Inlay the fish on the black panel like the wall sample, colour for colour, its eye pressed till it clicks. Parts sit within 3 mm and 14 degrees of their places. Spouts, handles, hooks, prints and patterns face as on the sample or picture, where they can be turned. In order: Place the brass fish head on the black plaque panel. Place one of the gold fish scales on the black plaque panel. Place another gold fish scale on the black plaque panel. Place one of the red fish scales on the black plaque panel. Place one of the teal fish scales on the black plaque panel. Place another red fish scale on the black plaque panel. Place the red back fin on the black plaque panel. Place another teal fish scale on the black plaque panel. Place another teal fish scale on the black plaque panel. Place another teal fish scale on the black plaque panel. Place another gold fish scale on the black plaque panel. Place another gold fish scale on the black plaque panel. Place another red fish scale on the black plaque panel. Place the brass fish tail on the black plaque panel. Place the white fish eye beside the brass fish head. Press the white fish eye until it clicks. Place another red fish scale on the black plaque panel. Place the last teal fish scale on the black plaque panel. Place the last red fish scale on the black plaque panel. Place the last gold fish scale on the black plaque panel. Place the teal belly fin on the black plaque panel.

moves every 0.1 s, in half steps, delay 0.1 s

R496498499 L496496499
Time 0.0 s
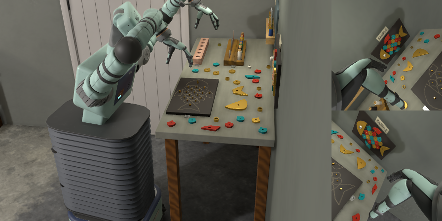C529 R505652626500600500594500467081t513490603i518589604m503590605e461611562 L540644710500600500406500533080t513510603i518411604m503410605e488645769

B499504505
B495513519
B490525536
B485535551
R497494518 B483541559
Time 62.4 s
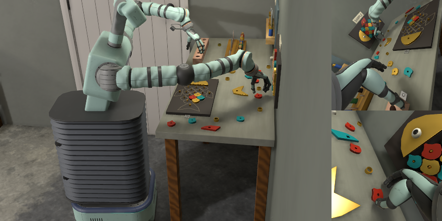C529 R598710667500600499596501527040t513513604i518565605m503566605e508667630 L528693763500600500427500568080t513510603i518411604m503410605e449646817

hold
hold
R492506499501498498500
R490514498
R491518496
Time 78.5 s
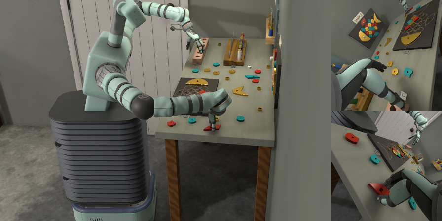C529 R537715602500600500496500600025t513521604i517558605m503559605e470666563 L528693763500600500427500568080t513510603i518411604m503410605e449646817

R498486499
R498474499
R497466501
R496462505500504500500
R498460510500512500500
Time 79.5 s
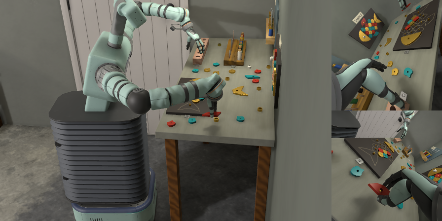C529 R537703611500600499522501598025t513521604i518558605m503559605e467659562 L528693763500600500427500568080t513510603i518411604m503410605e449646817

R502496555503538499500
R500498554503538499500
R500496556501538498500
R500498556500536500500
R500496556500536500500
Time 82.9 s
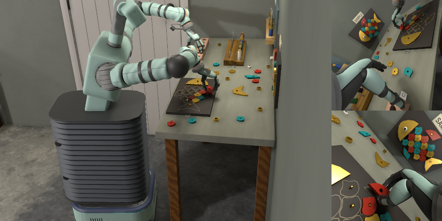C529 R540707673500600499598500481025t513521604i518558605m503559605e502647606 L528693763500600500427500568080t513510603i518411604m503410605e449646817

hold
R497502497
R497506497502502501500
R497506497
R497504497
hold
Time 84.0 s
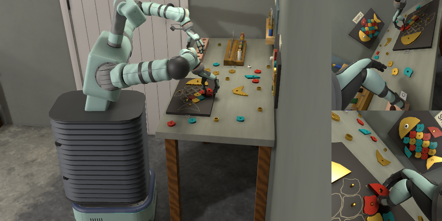C529 R540710673500600500598500481027t513519604i518559605m503559605e502648605 L528693763500600500427500568080t513510603i518411604m503410605e449646817

Ri500503500m500502500
Rt500498500m500502500
Rt500498500
hold
R498492499
R497484497
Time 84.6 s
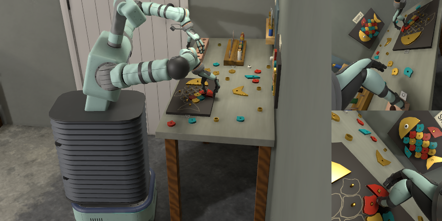C529 R540709673500600500598500481033t512517604i518562605m503562605e502648605 L528693763500600500427500568080t513510603i518411604m503410605e449645817

R495476490500494500500
R495470481500488500500t500497500i500503500m500503500
R491464464500480500500t500494500i500506500m500506500
R486462447500472500500
R484466427500468500500
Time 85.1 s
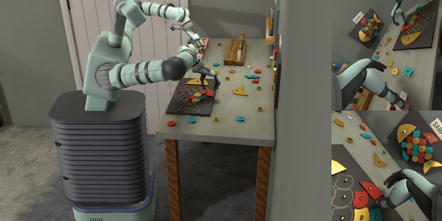C529 R539701665500600500600500496042t512512604i518566605m503567605e496646594 L528693763500600500427500568080t513510603i518411604m503410605e449646817

R481472411502468501500
R479482406502468501500i500501500
R479492406500468500500
R479496406500466500500
R479496406500466500500
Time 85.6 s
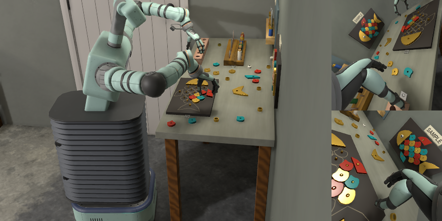C529 R534698640500600501596500527045t512511604i518568605m503568605e474649568 L528693763500600500427500568080t513510603i518411604m503410605e449646817

R481498407500468500500
R481498411499468502500
R483496422500466500500
R487496439500468500500
R490498460498476499500
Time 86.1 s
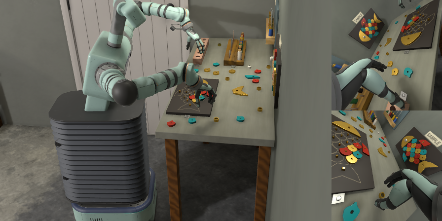C529 R529697618500600501584499555045t512511604i518568605m503568605e452648559 L528693763500600500427500568080t513510603i518411604m503410605e449645817

R494498478498484499500
R495498490
hold
hold
hold
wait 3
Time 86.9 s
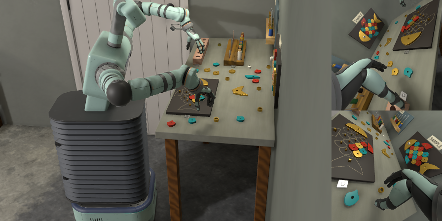C529 R528698615500600501580500560045t512511604i518568605m503568605e450648558 L528693763500600500427500568080t513510603i518411604m503410605e449645817

R499498502
hold
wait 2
L502498494
L508500486
L515504474
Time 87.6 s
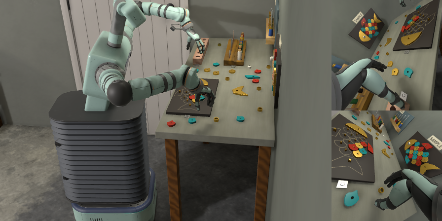C529 R528698615500600500580500560045t512511604i518568605m503568605e450648558 L529693762500600500427500568080t513510603i518411604m503410605e450645817

R498498499 L524506460
L536510446
L542514437
L535512443
L528508455
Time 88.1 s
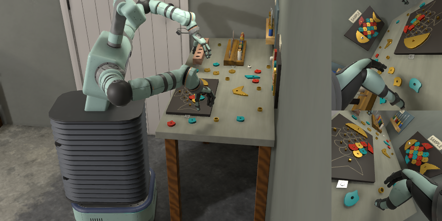C529 R529698615500600500580500560045t512511604i518568605m503568605e450648558 L537696750500600500427500568080t513510603i518411604m503410605e462639809

L518504471
L509500482
L503498493
hold
hold
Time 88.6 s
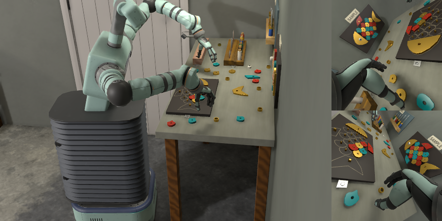C529 R528698615500600501580500560045t512511604i518568605m503568605e450648558 L542698743500600500427500568080t513510603i518411604m503410605e470637804

hold
hold
L497498501
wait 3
R497494501 L497494501e504508501
Re504508501 L497492501e503516503
R498494499e504518500 Le502524505
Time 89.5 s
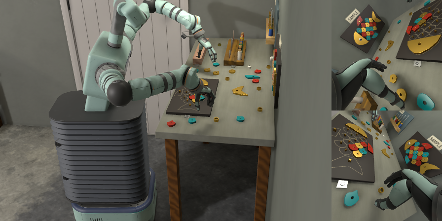C529 R528697615500600501580500560045t512511604i518568605m503568605e450648558 L542697743500600500427500568080t513510603i518411604m503410605e470638804

R498494499e504528500 Le503534508
Re504532500 Le503540508
R497496501e506538500 Le505546509
R498496499e509538499 L497496501e506544507
R498496499e509532499 Le507538505
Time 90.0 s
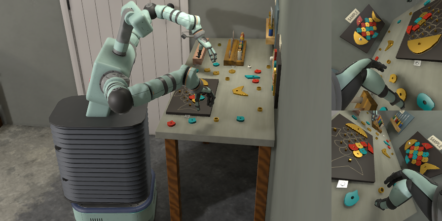C529 R528698615500600500580500560045t512511604i518568605m503568605e450655558 L542698743500600500427500568080t513510603i518411604m503410605e470647807

R497498501e511524500 L498496499e508528501
Re510514502 L498498499e507514498
hold
hold
hold
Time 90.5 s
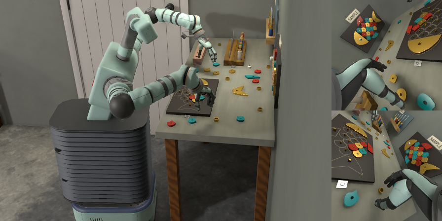C529 R528698615500600500580500560045t512511604i518568605m503568605e451661558 L542698743500600500427500568080t513510603i518411604m503410605e470654808

hold
hold
R498498499
Le508512501
Le512520503
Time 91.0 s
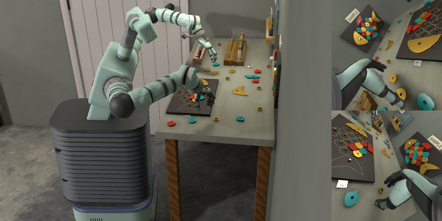C529 R528698615500600501580500560045t512511604i518568605m503568605e451660558 L542698743500600500427500568080t513510603i518411604m503410605e470654808

L497498501e509520504
Le510518502
hold
Le510516502
Le512522503
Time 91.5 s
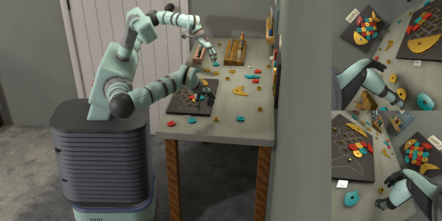C529 R528698615500600501580500560045t512511604i518568605m503568605e451661558 L542698743500600500427500568080t513510603i518411604m503410605e472658809

hold
hold
hold
hold
B499506495
B498517486
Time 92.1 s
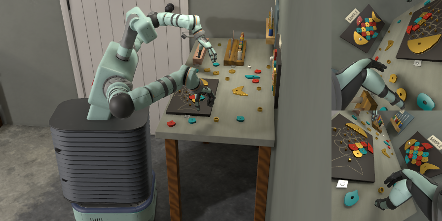C529 R528698615500600501580500560045t512511604i518568605m503568605e451660558 L542698743500600500427500568080t513510603i518411604m503410605e472661810

B497530477
B496541468
B496550460
B495557455
B495561453
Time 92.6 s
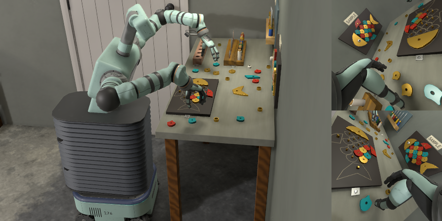C529 R518698622500600500586499551045t512511604i518568605m503568605e437660572 L547698748500600500436500576080t513510603i518411604m503410605e483661820

B495561452
B496559453
B496554457
B496546463
B496537471
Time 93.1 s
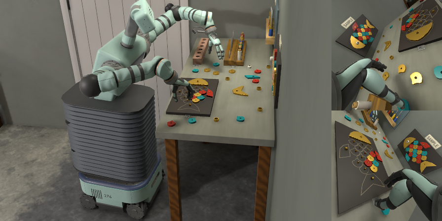C529 R506698636500600500594500535045t512511604i518568605m503568605e416660601 L556698754500600500450500587080t513510603i518411604m503410605e506661836

B497525480
B499512490
hold
hold
hold
